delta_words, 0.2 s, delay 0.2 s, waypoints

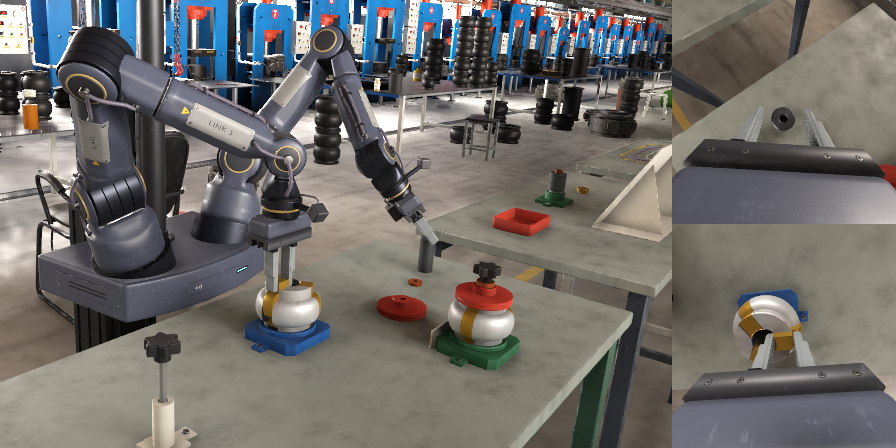R -72 439 1098, 1 100 0, -62 0 -79, 27. L 242 463 1501, 62 78 11, 17 0 -99, 58. Base. Camera 554, 2 29 96, 100 -6 0

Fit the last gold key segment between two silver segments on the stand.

R left 2 down 14 tipaway 0 open 9 L right 0 tipaway 0 close 35 B500500500
